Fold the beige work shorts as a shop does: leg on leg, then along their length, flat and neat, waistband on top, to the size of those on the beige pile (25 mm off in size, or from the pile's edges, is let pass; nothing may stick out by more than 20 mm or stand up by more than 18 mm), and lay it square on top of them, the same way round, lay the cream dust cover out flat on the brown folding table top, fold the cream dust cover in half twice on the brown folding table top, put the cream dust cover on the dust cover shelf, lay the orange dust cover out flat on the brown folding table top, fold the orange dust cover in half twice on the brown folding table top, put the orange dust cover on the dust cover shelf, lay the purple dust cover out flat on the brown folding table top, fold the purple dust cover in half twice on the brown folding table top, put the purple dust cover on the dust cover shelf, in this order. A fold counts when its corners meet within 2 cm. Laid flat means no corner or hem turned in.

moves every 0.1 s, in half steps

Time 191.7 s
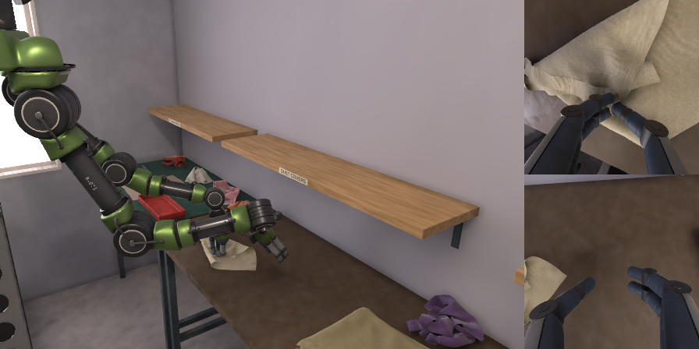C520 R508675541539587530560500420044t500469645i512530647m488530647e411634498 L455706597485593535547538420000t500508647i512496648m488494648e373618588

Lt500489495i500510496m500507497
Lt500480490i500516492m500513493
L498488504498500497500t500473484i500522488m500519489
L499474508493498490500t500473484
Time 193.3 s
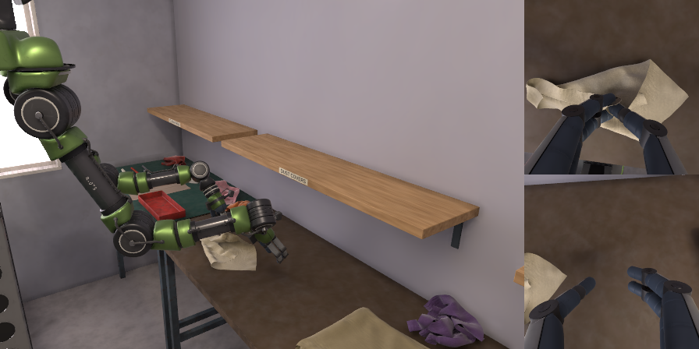C520 R508675541539587530560500420044t500469645i512530647m488530647e411634498 L460685612519597516559502420000t500504645i512497648m488497646e355631596

hold
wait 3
L497498500
hold
hold
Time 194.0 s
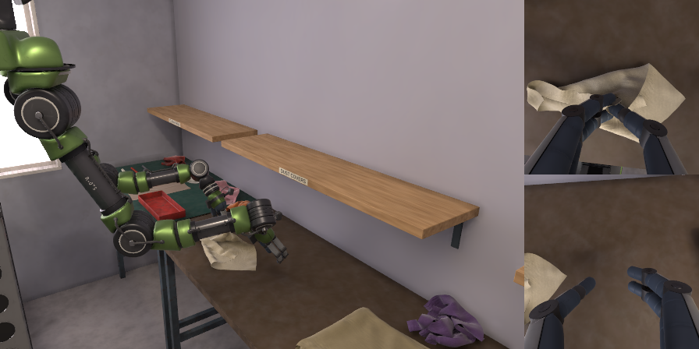C520 R508675541539587530560500420044t500469645i512530647m488530647e411634498 L460684612520597516560500420000t500504645i512497648m488497646e354631596

hold
R494500505
R484512526495500506500
R472526550489500513500
R463536571484500519500
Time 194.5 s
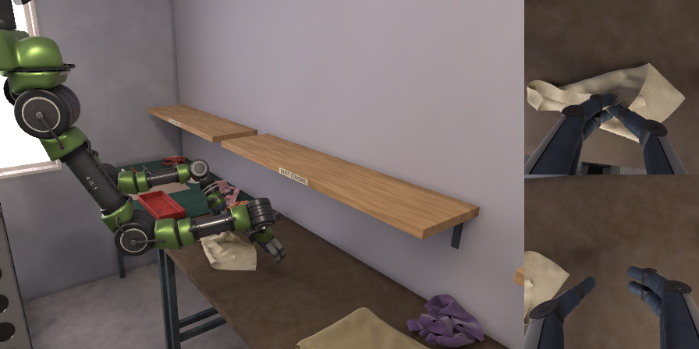C520 R505677546536589528560500420044t500469645i512530647m488530647e411634500 L460684612520597516560500420000t500504645i512497648m488497646e354631596

R458542582484500522500
R456544586482500523500
R455548584482500523500
R453548586482500523500
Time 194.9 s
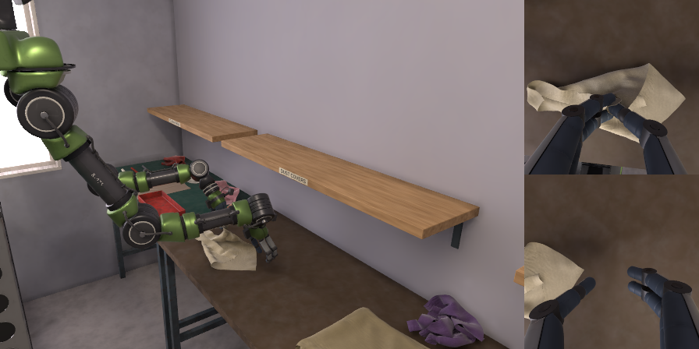C520 R499685559524595519560500420044t500469645i512530647m488530647e413632506 L460684613520597516560500420000t500504645i512497648m488497646e354631596

R453548586484500522500
R453548586484500522500
R455548584484500522500
R455546584484500522500
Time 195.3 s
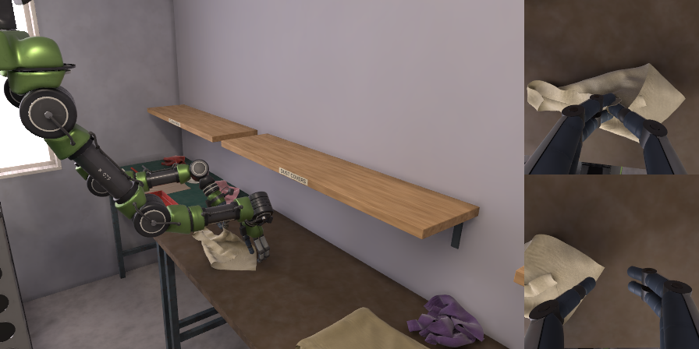C520 R492693572512599510560500420044t500469645i512530647m488530647e417628514 L460684612520597516560500420000t500504645i512497648m488497646e354631596

R457544581484500522500
R466530559487500517500
R479516532
hold
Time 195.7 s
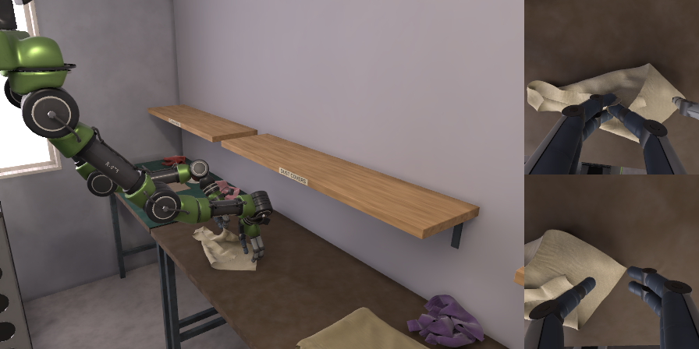C520 R487698581504600503560500420044t500469645i512530647m488530647e422622523 L460684613520597516560500420000t500504645i512497648m488497646e354631596

hold
R496498501
hold
R498498501500502500500
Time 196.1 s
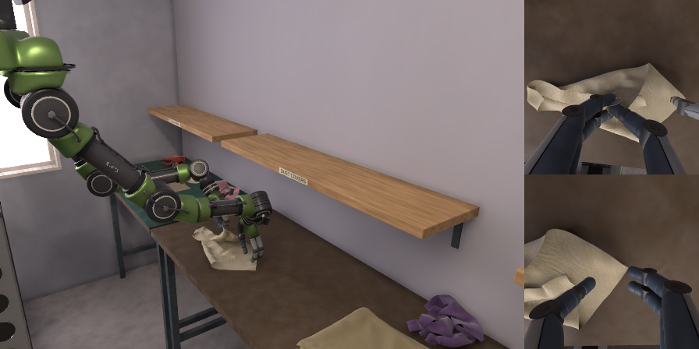C520 R487698581504600503560500420044t500469645i512530647m488530647e422621523 L460684612520597516560500420000t500504645i512497648m488497646e354631596

R498500501500514500500t500505499i500496499m500496499
R498502501501528502500t500502500i500498500m500498500
R497506502501538502500t500506499i500495499m500495499
R498506504500544503500t500499500i500500501m500500501
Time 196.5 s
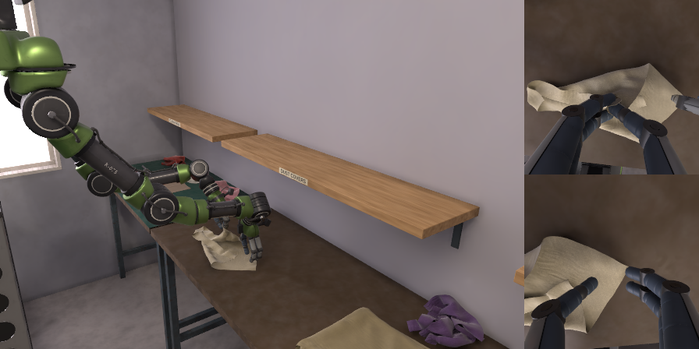C520 R487699581503600503548501412037t500473645i512527646m488527646e421623522 L460684613520597516560500420000t500504645i512497648m488497646e354631596

R498506504500544503500i500501500m500501500
R499506506500546503500t500498501
R499508506500546503500i500501500m500501500
R499506506498546501500
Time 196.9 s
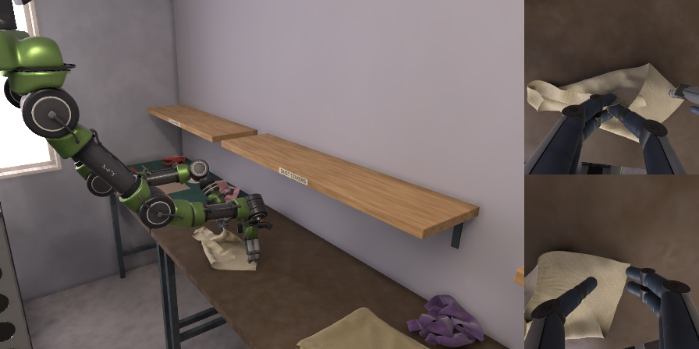C520 R487701582502600501525501403040t500471646i512528646m488528646e418625521 L460684613520597516560500420000t500504645i512497648m488497646e354631596

R499506506498546501500
R496506505498546501500
R496508505501546502500
R497506507501546502500
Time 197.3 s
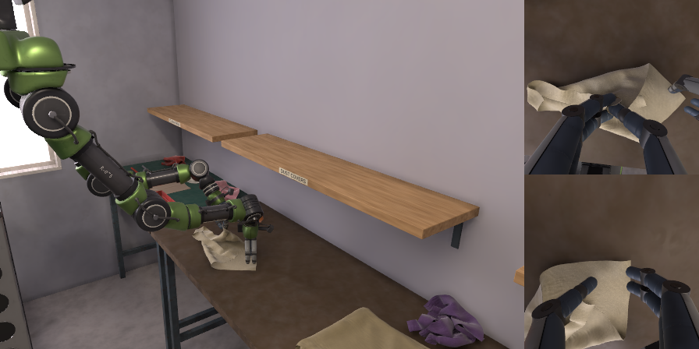C520 R487702583501600500500500400040t500471646i512528647m488528647e415627521 L460684613520597516560500420000t500504645i512497648m488497646e354631596

R498508504501544502500
R498506504498542501500
R498504504500532500500
hold
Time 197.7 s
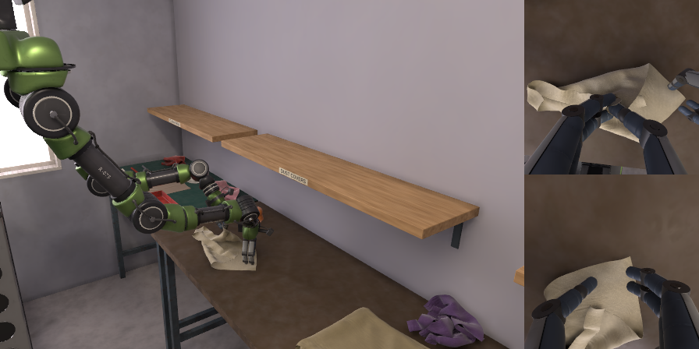C520 R487703584500600500479500402040t500471646i512528647m488528647e413629520 L460684613520597516560500420000t500504645i512497648m488497646e354631596

R497500500500508500500
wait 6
R499498498
hold
hold
R497510500
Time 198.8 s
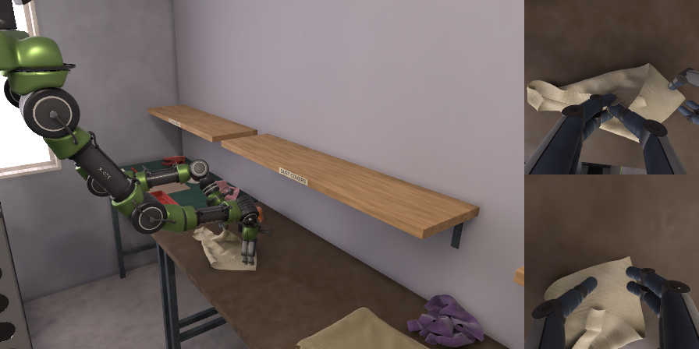C520 R487703584500600500477500403040t500471646i512528647m488528647e412629520 L460684613520597516560500420000t500504645i512497648m488497646e354631596

R496520498
R496530498
R497530500
R497522500
